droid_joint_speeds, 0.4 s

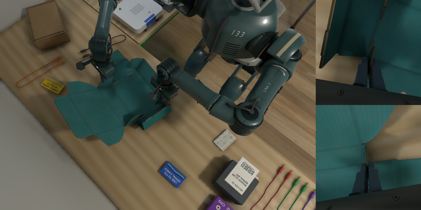R joints 98 47 -95 91 -93 84 -134, 544 -257 857, 19 -2 -98, -5 -100 1, 4. L joints 98 13 -94 100 -91 87 -95, 423 -17 847, 14 1 -99, -3 -100 -1, 5. Torso joints 251. Base. Camera 683 259 1725, -24 -28 -93, -73 69 -2

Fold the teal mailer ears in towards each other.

[-0.05, 0.31, -0.04, 0.64, -0.37, -0.24, 0.37, 0.97, -0.15, -0.12, 0.02, -0.58, 0.26, 0.08, -0.48, 0.96, -0.001, 0.000, 0.000, 0.000]
